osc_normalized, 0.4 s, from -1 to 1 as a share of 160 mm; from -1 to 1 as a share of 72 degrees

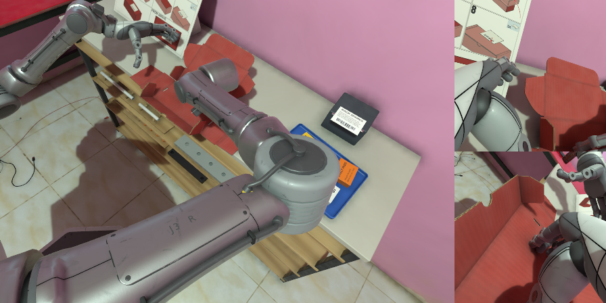R 657 38 776, 24 5 -97, -5 100 3, 99, tips 9 -7 133, 23 108 136, 6 107 135, -12 109 131. L 690 219 845, 9 -85 -53, -99 -11 0, 104, tips 6 39 115, 25 -142 112, 7 -142 112, -11 -143 109. Base. Camera 280 -366 1372, 45 30 -84, 66 -75 9

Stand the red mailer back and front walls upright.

[0.000, 0.001, -0.002, 0.000, 0.000, 0.000, -0.62, 0.000, 0.000, 0.000, 0.000, 0.000, 0.000, 0.000, 0.000, 0.000, 0.000, 0.000, 0.000, 0.081, -0.087, -0.101, -0.101, 0.324, -0.091, -1.00, -0.003, -0.035, 0.028, 0.000, 0.022, 0.018, 0.000, 0.015, 0.018, -0.001, 0.029, 0.030, 0.000, 0.000, 0.000]
